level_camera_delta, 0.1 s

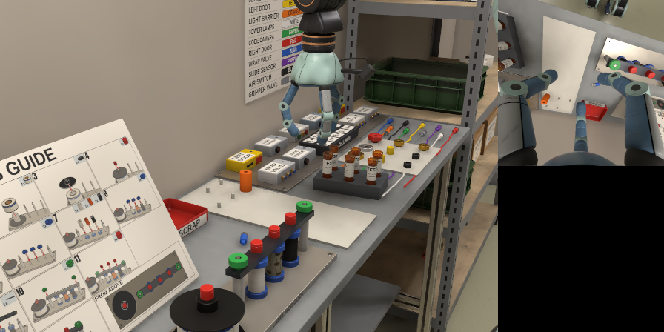R 123 328 1060, 0 100 0, -72 0 -69, 66, tips 0 -48 147, 32 19 147, -32 19 147. Base. Camera 543, 0 35 94, 100 0 0

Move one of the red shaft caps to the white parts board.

R487508472500506500478t500512500i489494500m511494500
